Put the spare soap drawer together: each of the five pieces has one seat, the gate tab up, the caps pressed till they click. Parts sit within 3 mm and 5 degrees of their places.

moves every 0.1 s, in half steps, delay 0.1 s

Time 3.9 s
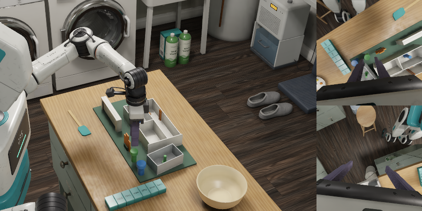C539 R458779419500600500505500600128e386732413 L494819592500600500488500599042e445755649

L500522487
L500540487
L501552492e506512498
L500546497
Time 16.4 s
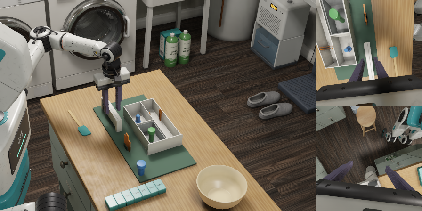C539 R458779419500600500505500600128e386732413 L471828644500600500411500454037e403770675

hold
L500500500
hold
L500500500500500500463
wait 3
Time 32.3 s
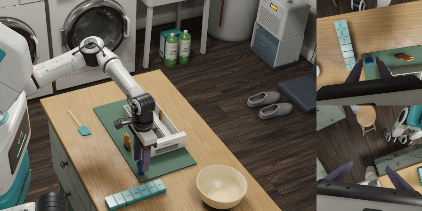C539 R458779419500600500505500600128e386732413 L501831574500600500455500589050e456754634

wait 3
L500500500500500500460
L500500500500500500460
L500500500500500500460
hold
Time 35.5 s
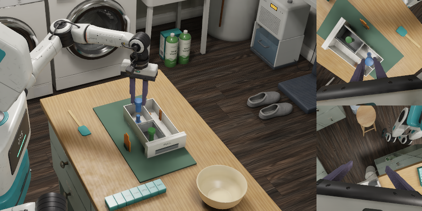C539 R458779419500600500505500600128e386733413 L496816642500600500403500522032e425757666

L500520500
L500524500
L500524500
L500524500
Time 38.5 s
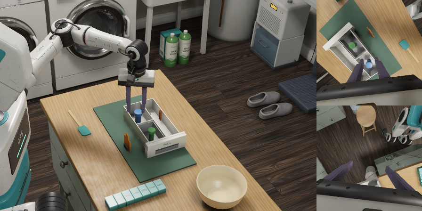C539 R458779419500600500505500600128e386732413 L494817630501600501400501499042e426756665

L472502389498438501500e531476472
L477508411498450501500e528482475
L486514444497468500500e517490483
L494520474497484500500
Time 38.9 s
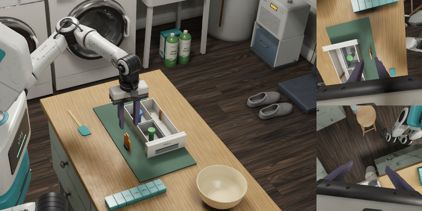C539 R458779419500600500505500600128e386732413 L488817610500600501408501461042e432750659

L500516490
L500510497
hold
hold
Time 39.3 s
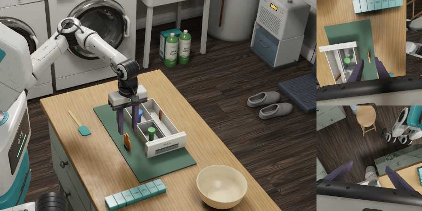C539 R458779419500600500505500600128e386732413 L488820606500600500411500454042e434750658

hold
L500506500500500500480
L500514500
L500526500
L501532502
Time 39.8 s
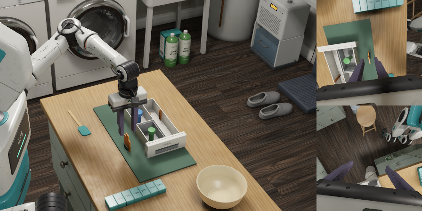C539 R458779419500600500505500600128e386732413 L488822606500600500411500454027e434751658

L500526500
L500518500
L500512500
hold
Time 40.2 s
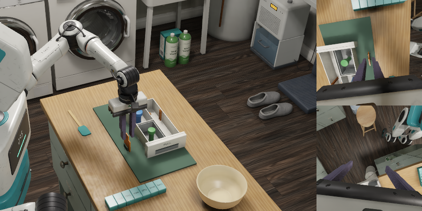C539 R458779419500600500505500600128e386732413 L488827606500600500411500454022e434753659

L500502500
hold
hold
L500500500500500500478
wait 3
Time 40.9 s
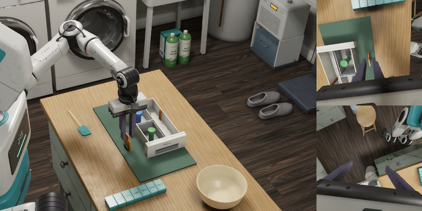C539 R458779419500600500505500600128e386732413 L488828606500600500411500454022e435753659

hold
hold
L500488500
L500468500
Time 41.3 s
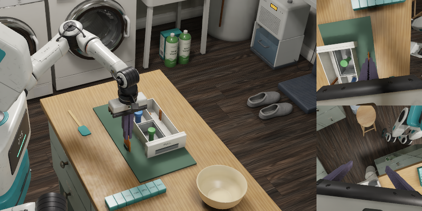C539 R458779419500600500505500600128e386733413 L488828606500600500411500454003e435753659

L505442509500488500500
L519420526500470500500
L528424544501450502500e491472495
L535448556501436502500e493478495
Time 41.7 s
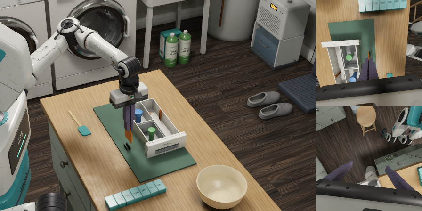C539 R458779419500600500505500600128e386732413 L489816609500600500416500445003e433750659

L540470563500428500500
L543486566502424499500
L542496569503424500500
L543500566502426499500
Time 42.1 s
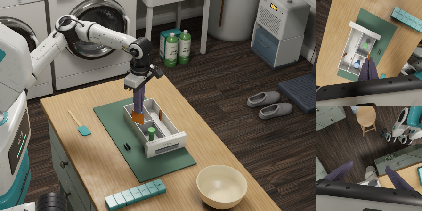C539 R458779420500600500505500600128e386733413 L498808622500600499456499410003e432748658

L541500564502426499500
L543502566502426499500e514494486
L539504561502432499500
L533504550502442499500
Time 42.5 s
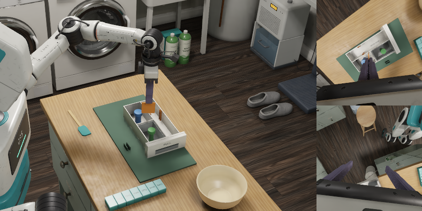C539 R458779419500600500505500600128e386733413 L507808637499600499513500401003e435748656

L525510537502458499500
L514516520502478499500
L506518508502492499500
L503510503
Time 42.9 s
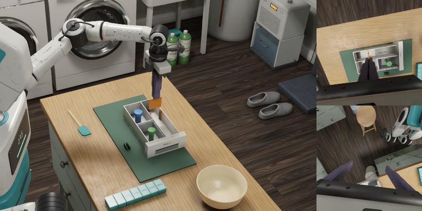C539 R458779419500600500505500600128e386733413 L513810645500600500544500410003e438749653

L500504500
L499502498500500500500
hold
L500500500
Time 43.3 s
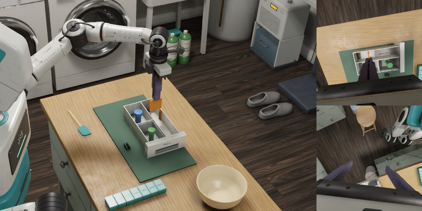C539 R458779419500600500505500600128e386733413 L513812645500600500545500411003e438749654

hold
L500502500
L500506500
L501510502500498500500
L500512500
L500512500
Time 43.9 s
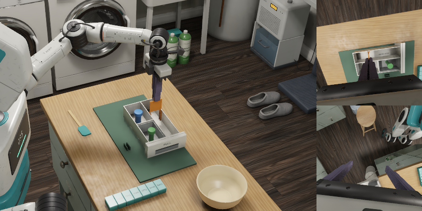C539 R458779419500600500505500600128e386733413 L513813645500600500546500411003e438750654

L500512500
L500514500
L500516500
L500522500
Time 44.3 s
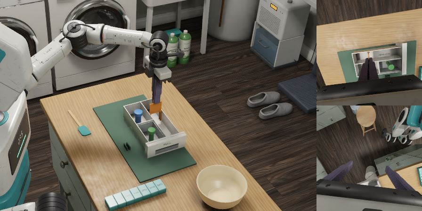C539 R458779419500600500505500600128e386733413 L513816645500600500546500411003e439751654

L500530500
L500534500
L500532500
L500526500
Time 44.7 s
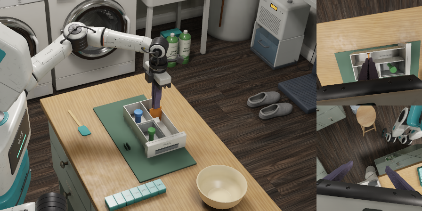C539 R458779419500600500505500600128e386733413 L513823645500600500546500411003e439753655

L500520500
L500514500
L500510500
hold
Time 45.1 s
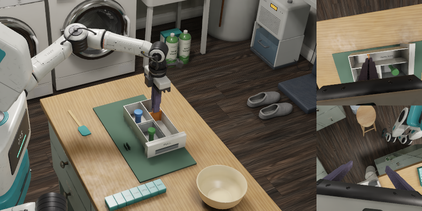C539 R458779419500600500505500600128e386733413 L513827645500600500546500411003e439755656

L500504500
hold
hold
L500500500
hold
hold
hold
L500500500500500500519
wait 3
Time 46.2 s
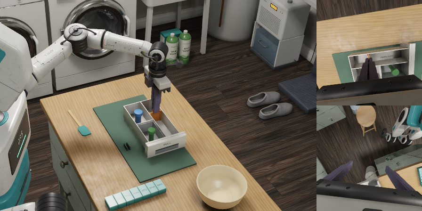C539 R458779419500600500505500600128e386733413 L513827645500600500546500411003e439755656

hold
hold
L500492500
L500474500
L495448497
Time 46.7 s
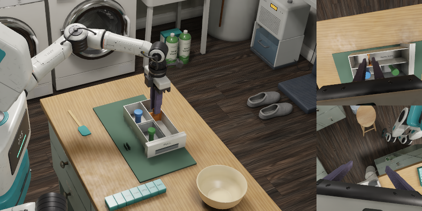C539 R458779419500600500505500600128e386733413 L513827645500600500546500411022e439755656

L480420485
L463414473
L446432459
L440458454
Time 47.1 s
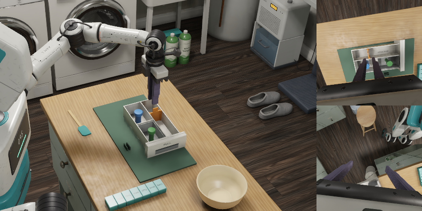C539 R458779419500600500505500600128e386733413 L510813643500600500546500411022e435750657

L447476460
L461486470
L472492479
L480496485e491492502
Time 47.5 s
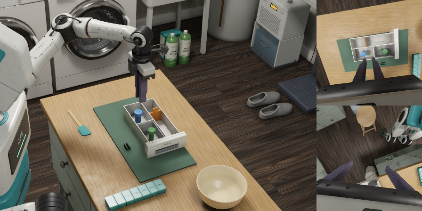C539 R458779419500600500505500600128e386733413 L498804633501600500546500411022e428748661

hold
hold
L500500500
hold
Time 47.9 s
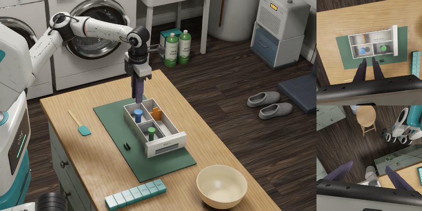C539 R458779419500600500505500600128e386733413 L495804632500600500546500411022e427747661

hold
hold
hold
hold
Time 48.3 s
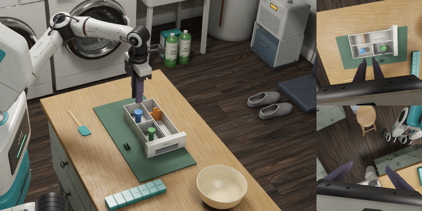C539 R458779419500600500505500600128e386733413 L495804632500600500546500411022e427747661

hold
hold
hold
hold
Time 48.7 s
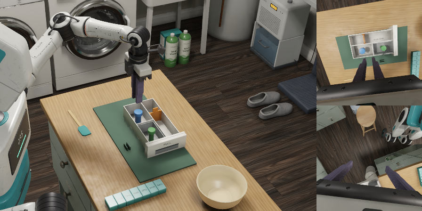C539 R458779419500600500505500600128e386733413 L495804632500600500546500411022e427747661

done
